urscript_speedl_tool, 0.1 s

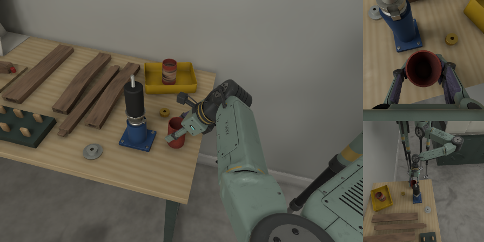R 24 572 478, -50 83 26, 46 0 89, 53. Base. Camera 625, 6 74 67, 100 -8 0

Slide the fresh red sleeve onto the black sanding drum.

speedl(in_tool([0.057, -0.002, -0.084, 0.00, 0.00, 0.00]), a=5)
rq_move(162)
set_base([0.000, 0.000, 0.00])
